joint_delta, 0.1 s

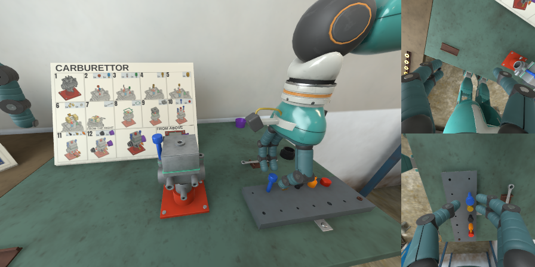R joints 72 64 -73 120 -101 80 -108, 375 -198 81, 0 0 -100, 100 0 0, 28, tips 0 -23 146, 12 22 147, -12 22 147. L joints 85 79 -67 125 -81 87 -5, 369 239 221, 0 -1 -100, 35 -94 1, 95, tips 0 56 146, 12 -55 147, -12 -56 147. Torso joints 481. Base. Head -9 29. Camera 198 -14 283, 87 -13 -48, -15 -99 0

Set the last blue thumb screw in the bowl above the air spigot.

R490494494494486492500500t500500500i500500500m500500500 Lt500500500i500500500m500500500 E501500
